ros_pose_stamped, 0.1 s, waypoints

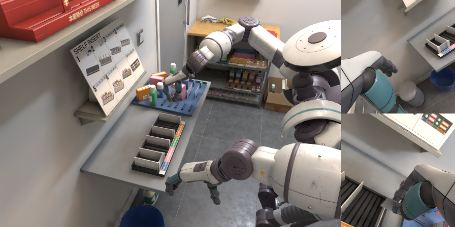R 719 -104 177, 0 5 -100, 100 2 0, 0, tips 22 49 153, 31 66 155, 6 68 154. L 438 505 262, 0 0 -100, -100 0 0, 119, tips 22 14 152, 30 -130 154, 6 -130 154. Base. Camera 342 1014 972, 26 -75 -61, -95 -33 0
right_pose: {position: {x: 0.7187, y: -0.1043, z: 0.1774}, orientation: {x: -0.700, y: -0.713, z: -0.020, w: 0.019}}
right_gripper: {position: 0.0000}
right_thumb: {thumb_x: 0.0216, thumb_y: 0.0491, thumb_z: 0.1532}
right_index: {index_x: 0.0307, index_y: 0.0658, index_z: 0.1546}
right_middle: {middle_x: 0.0059, middle_y: 0.0678, middle_z: 0.1543}
left_pose: {position: {x: 0.4384, y: 0.5054, z: 0.2622}, orientation: {x: 0.707, y: -0.707, z: -0.001, w: 0.000}}
left_gripper: {position: 0.1190}
left_thumb: {thumb_x: 0.0215, thumb_y: 0.0137, thumb_z: 0.1519}
left_index: {index_x: 0.0299, index_y: -0.1297, index_z: 0.1536}
left_middle: {middle_x: 0.0058, middle_y: -0.1302, middle_z: 0.1545}
base: {forward: 0.0000, left: 0.0000, turn_left: 0.000}

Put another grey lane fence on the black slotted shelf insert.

right_pose: {position: {x: 0.7031, y: -0.0476, z: 0.1675}, orientation: {x: -0.715, y: -0.699, z: -0.004, w: 0.003}}
right_thumb: {thumb_x: 0.0240, thumb_y: 0.0715, thumb_z: 0.1444}
right_index: {index_x: 0.0289, index_y: 0.0516, index_z: 0.1487}
right_middle: {middle_x: 0.0062, middle_y: 0.0605, middle_z: 0.1508}
left_pose: {position: {x: 0.4385, y: 0.5057, z: 0.2613}, orientation: {x: 0.707, y: -0.707, z: 0.000, w: 0.001}}
base: {forward: 0.0002, left: -0.0004, turn_left: 0.000}
